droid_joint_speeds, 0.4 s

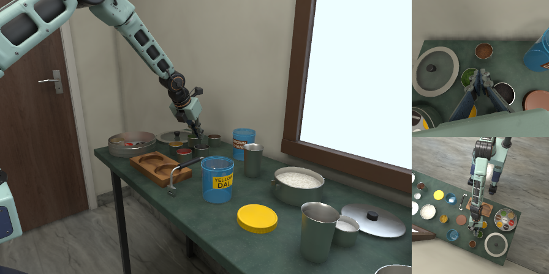R joints -10 46 0 89 21 10 -26, 733 135 69, 56 16 -82, 28 -96 1, 3. Torso joints 323. Camera 76 -593 375, 66 69 -31, 72 -69 0

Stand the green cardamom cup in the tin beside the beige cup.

[0.10, -0.42, 0.24, 0.37, 0.10, 0.12, -0.41, 1.00, 0.001]
